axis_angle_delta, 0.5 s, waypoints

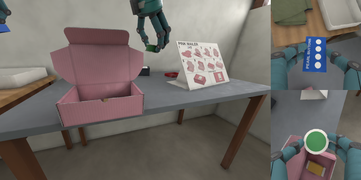R 534 -189 228, 33 -39 -86, -92 -33 -21, 49, tips 0 -33 145, 12 33 147, -12 33 146. L 635 306 280, 34 48 -81, 93 -31 21, 42, tips 0 30 145, 12 -27 146, -12 -32 147. Base. Camera 189 -26 200, 90 -26 -36, -28 -96 0

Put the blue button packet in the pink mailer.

right position: -1.9 6.3 -8.3; rotation: -0.12 -0.14 -0.98 16.9; gripper: 3.4; thumb: 0.0 1.1 -0.3; index: 0.0 -0.8 -0.1; middle: 0.0 -0.9 -0.2
left position: 0.0 0.0 0.1; gripper: 2.7; thumb: 0.0 -0.9 -0.3; index: 0.0 0.7 -0.2; middle: 0.0 1.1 -0.2
